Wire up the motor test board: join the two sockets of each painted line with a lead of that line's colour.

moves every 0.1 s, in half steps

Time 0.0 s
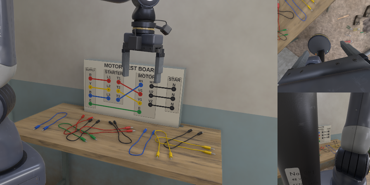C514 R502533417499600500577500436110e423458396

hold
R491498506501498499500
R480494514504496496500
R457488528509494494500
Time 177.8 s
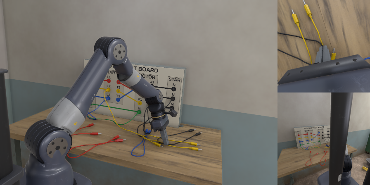C514 R540625494532594487464499407002e476515455

R502472487
R502462482
R502460476500498500500
R502464467
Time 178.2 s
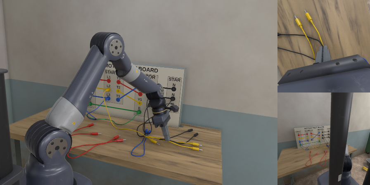C514 R540617490532594487465499407002e473511451

R503476455500496500500
R503486446500492500500
R503494435500490500500
R502498434500490500500
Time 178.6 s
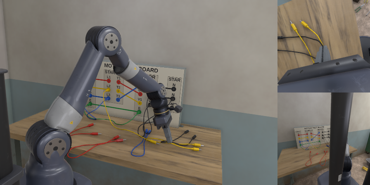C514 R541615478532594489470500405002e471507443

R503502435500490500500
R505508442500490500500
R505518451500490500500
R506528460499490499500
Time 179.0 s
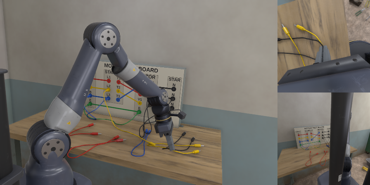C514 R542618466533594492478500403002e470504437

R506534469499490499500
R506534475500492500500
R503524480500494500500
R500516489500496500520
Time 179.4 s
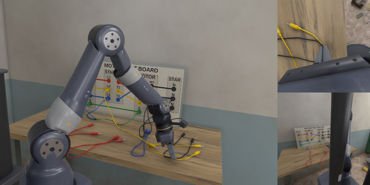C514 R543624461534594494484500401003e474506436

R500508494
hold
R500498500
R500496500
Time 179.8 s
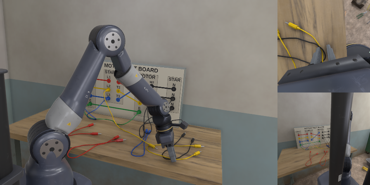C514 R543625461533594494484500401022e475506436

R500484500
R499470501
R494452508500502500500
R488438520499508499500
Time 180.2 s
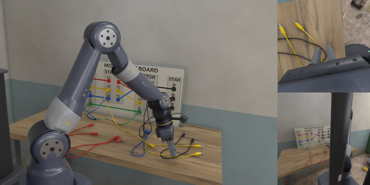C514 R542617462534594494482500402022e471504434

R476444538499516496500
R464454558499524493500
R458464572497528491500
R453470577496530490500
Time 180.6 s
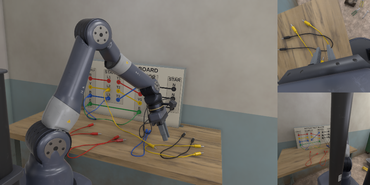C514 R534607475537592485465499406022e464502438

R451476579496532490500
R451476579496534490500
R454476573496530490500
R457478567496528493500
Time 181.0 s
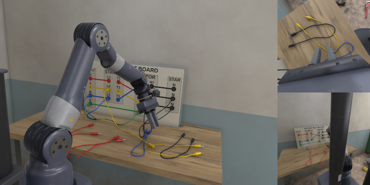C514 R524602492539588473444499417022e460504449

R468484548496520496500
R480490531497512497500
R491494514500506497500
hold
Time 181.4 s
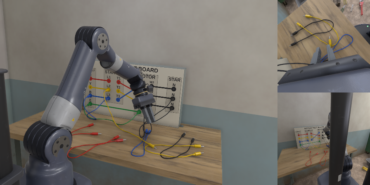C514 R520600499539586468437500423022e460507455

hold
hold
R502510490500504500497
R502526482500508500500
R505548470500514500500
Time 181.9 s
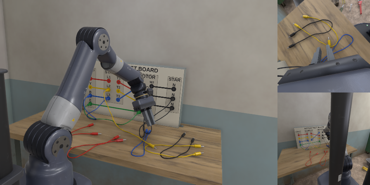C514 R521604496537586466433500425019e460508455

R506564460501518501500
R506570460501518501500
R503568466500516500500
R500556480
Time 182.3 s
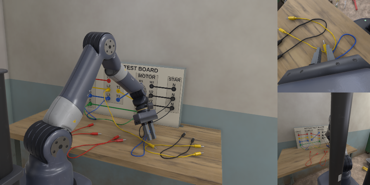C514 R522619488533586462425499434019e466512458

R500544492500504500500
R499530496
R500518497
hold
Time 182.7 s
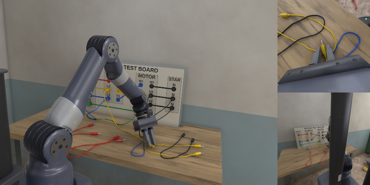C514 R522625488532586461424499435019e468515461

R500500500
hold
hold
R500500500500500500481
hold
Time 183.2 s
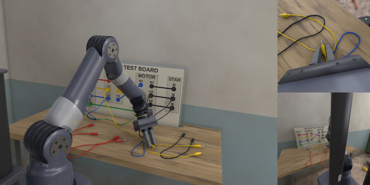C514 R522625488532586461424499435019e468515461

hold
hold
R500494500
R499486499
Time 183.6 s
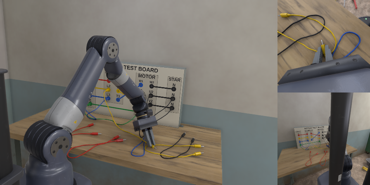C514 R522625488532586461424499435012e468515461

R494472500500496500500
R484458504500492500500
R472446508500488500500
R459436512500482500500
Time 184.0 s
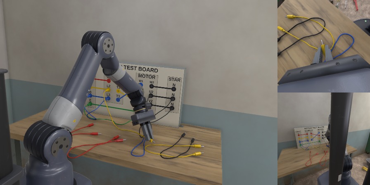C514 R518616489534586463428500431012e463510457

R445436518500476500500
R433438523500470500500
R422442526500464500500
R421448528499462501500
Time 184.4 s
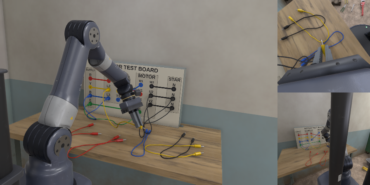C514 R504603494542586472445500416012e451502449

R419452529499462501500
R421456528501464501500
R421460528501464501500
R419464529500464500500
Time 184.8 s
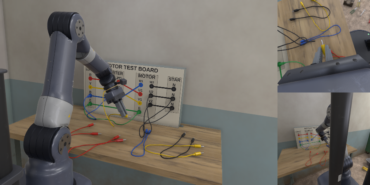C514 R487593501548586485471500404012e441497440

R418468530500462500500
R418472530500462503500
R422476535500462503500
R426478545500462500500
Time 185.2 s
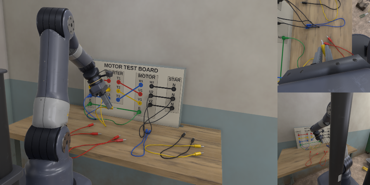C514 R469587508550587499500499400012e435495434

R432478553500464500500
R437480562500464500500
R441478572501462501500
R444478580501462501500
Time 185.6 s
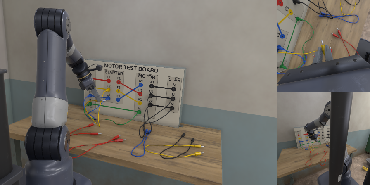C514 R455582522549586513527499404012e432496437

R447476583500462500500
R448478582500462500500
R448478582501462501500
R448480582501462501500
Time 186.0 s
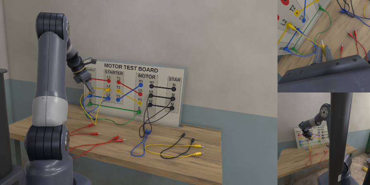C514 R443578540543587526553499415012e429499446

R447480583503462500500
R448482582503462500500
R448484582500462500500
R447486580500462500500
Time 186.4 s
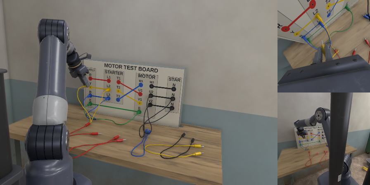C514 R431574559533587537575499434012e426504456

R448488579501464501500
R450488574501464501500
R454490567503468500500
R463492553503474500500
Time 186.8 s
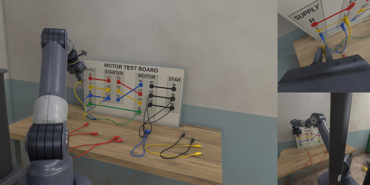C514 R420572576522587545590499456012e423511467

R473494541501480501500
R483496525500486500500
R493498513500492500500
R497498503
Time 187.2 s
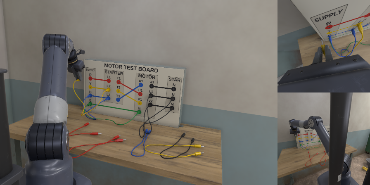C514 R415571583517587547594499467012e422516472

hold
hold
R511508497
R523524497
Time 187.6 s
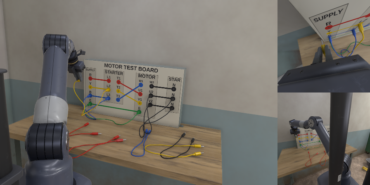C514 R416573583517587547594499467012e422516472

R534542497
R542552500
R540544506
R531528512
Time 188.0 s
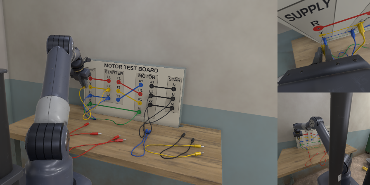C514 R424583584517587547594500467012e426516474

R518512516
R513502519
R508498514
R506498509
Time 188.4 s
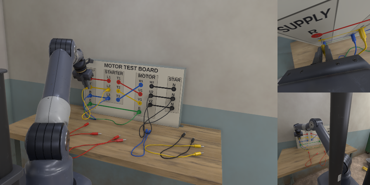C514 R427584588517587547594500467012e427520477

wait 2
R501496499
hold
R503496500
R506498511503500500500
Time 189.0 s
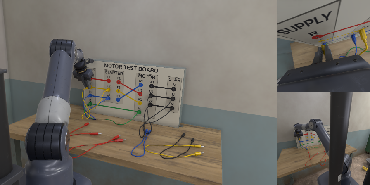C514 R427585589517587547594500467012e427520478

R511498526504500499500
R512500533506500497500
R512500533
R511500531
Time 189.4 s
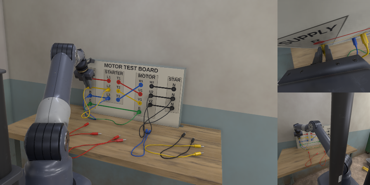C514 R428585592518587546594499467012e427524481

R510498524506498500500
hold
R508498523508500500500
R504498513
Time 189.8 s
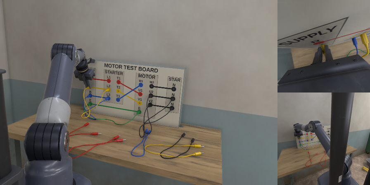C514 R428585592517587546594499467012e427525482

R501498501506500500500
R501496499
hold
hold
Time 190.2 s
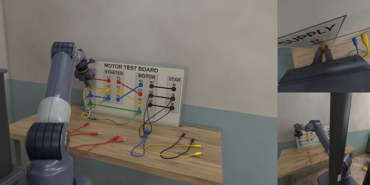C514 R428585592517587547594500467012e427523481

R503496500500500500516
R501494499
R499488493
R496482484
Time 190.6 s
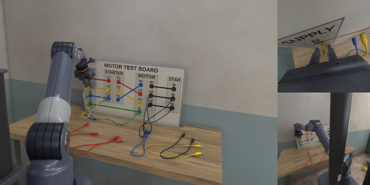C514 R428583591517587547594500467028e427523480

R495466472
R493458459
R495464435
R497476414
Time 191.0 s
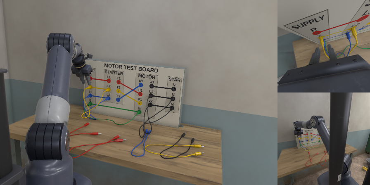C514 R426576580517587547594500467028e427515472

R500492397
R501508390
R502520391
R502530391
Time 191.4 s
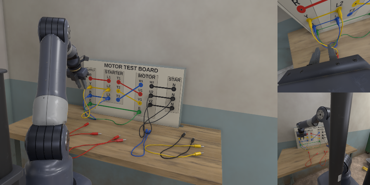C514 R426579557517586548594500467028e428502452

R504540395
R505548400497500500472
R505560402
R506566412
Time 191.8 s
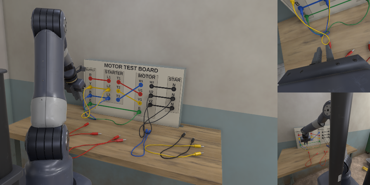C514 R426590535517587547594500467012e430496437

R508572425
R509574441
R506562460
R504542479
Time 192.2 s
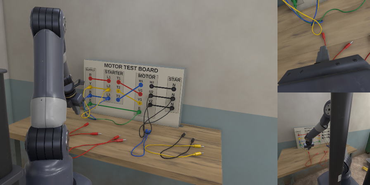C514 R428604524517587547594499467000e430496435

R504522490
hold
hold
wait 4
R503498500
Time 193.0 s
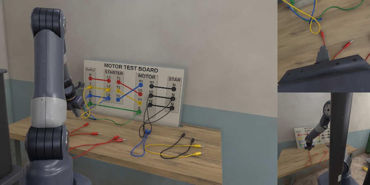C514 R428606524517587547594499467000e429496436

hold
hold
hold
R504510507500502500500
R507522516500504500500
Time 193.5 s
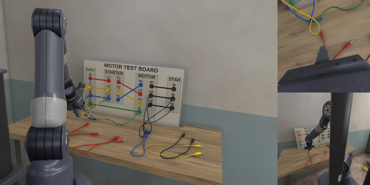C514 R429608525517587546594499466000e429496438

R511538526500506500500
R514546534501506501500
R515546538
R515536538500502500500
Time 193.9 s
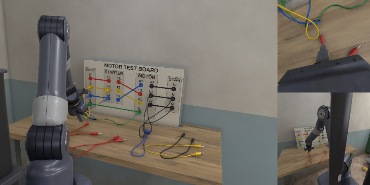C514 R432617532518587546593500463000e429501450

R517526543
R515516544500500500528
R514510534
R508504520
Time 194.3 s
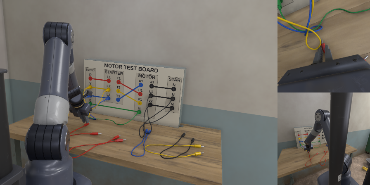C514 R434621541519587545593500463016e429505458

R504500510
hold
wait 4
R500498497
hold
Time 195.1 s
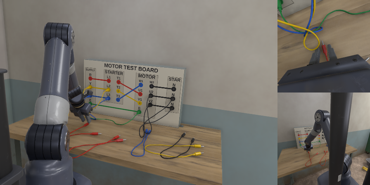C514 R435621542519587545593500463028e429506459

hold
hold
R501508499
R500516497
R500518497
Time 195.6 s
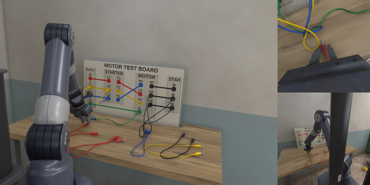C514 R435623541519587545593500463028e429506461

R501516499
R501510499
hold
hold
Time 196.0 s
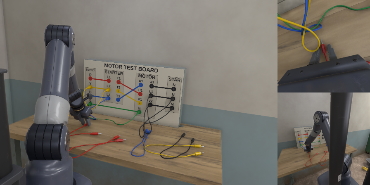C514 R435625541519587545593500463028e429507462

R501498499501500501472
hold
hold
hold
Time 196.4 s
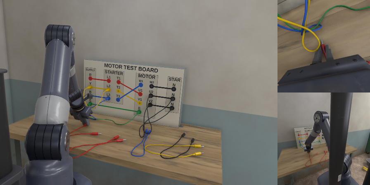C514 R435625541518587546593500463013e429507462

hold
hold
hold
R500492494
R499482490
